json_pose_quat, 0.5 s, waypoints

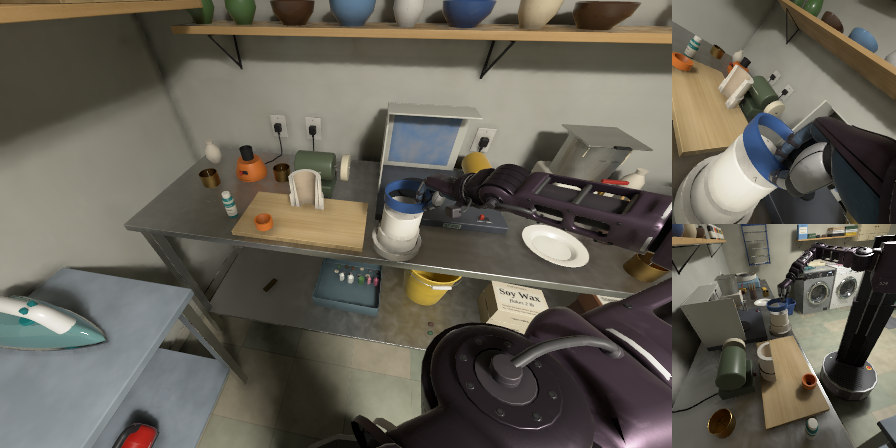R 339 -527 193, 30 -9 -95, 92 -26 31, 3, tips 13 31 104, 20 46 105, 5 47 106, -9 36 47, -18 35 43. Base. Head -40 43. Camera 113 -57 573, 56 -47 -68, -64 -77 0
{"arm": {"position": [0.339, -0.527, 0.193], "rotation": [0.126, 0.787, 0.597, 0.092], "gripper": 0.003, "thumb": [0.013, 0.031, 0.104], "index": [0.020, 0.046, 0.105], "middle": [0.005, 0.047, 0.106], "ring": [-0.009, 0.036, 0.047], "little": [-0.018, 0.035, 0.043]}, "base": [0.000, 0.000, 0.000], "head": [-0.699, 0.751]}

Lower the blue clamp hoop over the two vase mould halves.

{"arm": {"position": [0.339, -0.521, 0.176], "rotation": [0.124, 0.778, 0.609, 0.095], "gripper": 0.000, "thumb": [0.015, 0.046, 0.098], "index": [0.019, 0.039, 0.103], "middle": [0.004, 0.038, 0.101], "little": [-0.018, 0.034, 0.044]}}
